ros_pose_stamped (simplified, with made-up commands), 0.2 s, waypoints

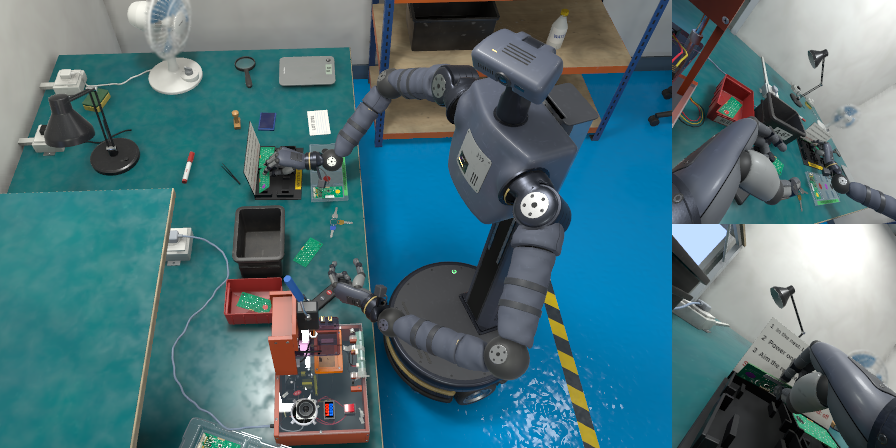R 568 -470 52, 73 -24 -64, 61 -20 77, 0, tips 15 41 123, 16 53 125, 6 43 68, -10 40 60, -21 39 55. L 467 29 181, -26 -96 -13, -96 25 12, 27, tips 15 -18 124, 15 -75 126, 6 -44 74, -10 -40 66, -21 -39 59. Base. Camera 760 838 1542, -19 -56 -81, -95 32 0
right_pose: {position: {x: 0.5677, y: -0.4703, z: 0.0523}, orientation: {x: 0.734, y: 0.531, z: 0.246, w: 0.344}}
right_gripper: {position: 0.0000}
right_thumb: {thumb_x: 0.0153, thumb_y: 0.0413, thumb_z: 0.1235}
right_index: {index_x: 0.0164, index_y: 0.0530, index_z: 0.1252}
right_middle: {middle_x: 0.0062, middle_y: 0.0435, middle_z: 0.0677}
right_ring: {ring_x: -0.0097, ring_y: 0.0397, ring_z: 0.0600}
right_little: {little_x: -0.0211, little_y: 0.0395, little_z: 0.0546}
left_pose: {position: {x: 0.4667, y: 0.0288, z: 0.1807}, orientation: {x: 0.490, y: -0.571, z: 0.367, w: 0.547}}
left_gripper: {position: 0.0269}
left_thumb: {thumb_x: 0.0151, thumb_y: -0.0179, thumb_z: 0.1244}
left_index: {index_x: 0.0151, index_y: -0.0755, index_z: 0.1256}
left_middle: {middle_x: 0.0065, middle_y: -0.0440, middle_z: 0.0743}
left_ring: {ring_x: -0.0100, ring_y: -0.0399, ring_z: 0.0660}
left_little: {little_x: -0.0212, little_y: -0.0388, little_z: 0.0595}
base: {forward: 0.0000, left: 0.0000, turn_left: 0.000}

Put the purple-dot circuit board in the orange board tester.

right_pose: {position: {x: 0.5330, y: -0.4165, z: 0.0823}, orientation: {x: 0.709, y: 0.542, z: 0.252, w: 0.374}}
right_gripper: {position: 0.0005}
right_thumb: {thumb_x: 0.0161, thumb_y: 0.0505, thumb_z: 0.1200}
right_index: {index_x: 0.0182, index_y: 0.0423, index_z: 0.1209}
right_middle: {middle_x: 0.0062, middle_y: 0.0435, middle_z: 0.0641}
right_ring: {ring_x: -0.0098, ring_y: 0.0409, ring_z: 0.0577}
right_little: {little_x: -0.0208, little_y: 0.0398, little_z: 0.0531}
left_pose: {position: {x: 0.4663, y: 0.0296, z: 0.1811}, orientation: {x: 0.490, y: -0.571, z: 0.367, w: 0.547}}
left_gripper: {position: 0.0262}
left_thumb: {thumb_x: 0.0152, thumb_y: -0.0177, thumb_z: 0.1244}
left_index: {index_x: 0.0150, index_y: -0.0753, index_z: 0.1256}
left_middle: {middle_x: 0.0065, middle_y: -0.0432, middle_z: 0.0744}
left_ring: {ring_x: -0.0103, ring_y: -0.0401, ring_z: 0.0651}
left_little: {little_x: -0.0209, little_y: -0.0388, little_z: 0.0595}
base: {forward: 0.0003, left: 0.0000, turn_left: 0.000}
